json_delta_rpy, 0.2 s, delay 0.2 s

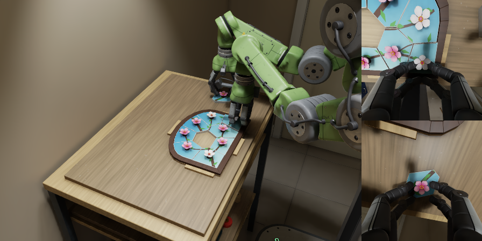R 460 -213 883, 0 0 -100, 97 25 0, 32, tips 18 -24 147, 18 24 147, -18 24 146, -18 -23 147. L 344 -57 888, 0 -2 -100, 3 -100 2, 15, tips 19 16 146, 18 -15 146, -18 -6 143, -18 7 143. Base. Camera 112 830 1566, 36 -71 -60, -90 -44 -2

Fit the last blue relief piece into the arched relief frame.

{"right": {"position": {"x": -0.3, "y": 0.4, "z": -0.5}}, "left": {"position": {"x": -0.1, "y": -0.5, "z": -2.4}, "grip": 0.00}}
